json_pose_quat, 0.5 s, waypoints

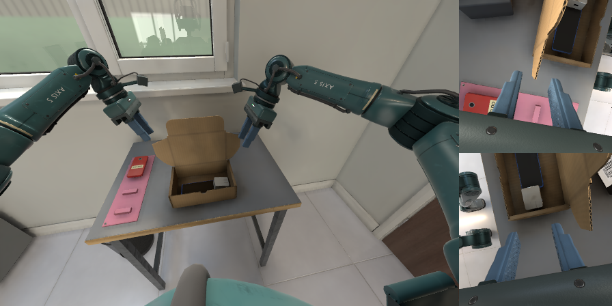R 522 -140 912, -2 39 -92, 100 2 -1, 40. L 593 161 924, -1 -36 -93, -100 -1 2, 34. Base. Camera 114 -16 1189, 77 -14 -62, -18 -98 0
{"right": {"position": [0.522, -0.140, 0.912], "rotation": [0.149, -0.688, -0.697, -0.137], "gripper": 0.040}, "left": {"position": [0.593, 0.161, 0.924], "rotation": [0.135, 0.698, -0.692, 0.123], "gripper": 0.034}, "base": [0.000, 0.000, 0.000]}

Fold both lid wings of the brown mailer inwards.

{"right": {"position": [0.593, -0.153, 0.927], "rotation": [0.140, -0.691, -0.698, -0.123], "gripper": 0.034}}
